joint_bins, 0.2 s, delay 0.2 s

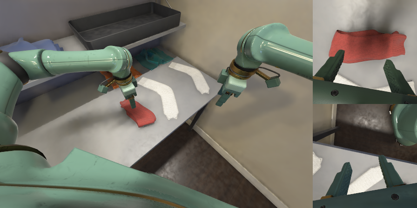R joints 95 34 -87 101 126 -113 22, 478 -137 215, 0 0 -100, -99 13 0, 50. L joints 83 56 -86 119 113 -106 54, 410 238 141, -1 0 -100, 68 73 -1, 73. Torso joints 336. Base. Head 17 54. Camera 136 22 562, 55 17 -81, 30 -95 0

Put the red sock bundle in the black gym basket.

128 128 128 129 128 128 128 116 115 124 127 116 110 143 135 169 128 128 128 128 128 128
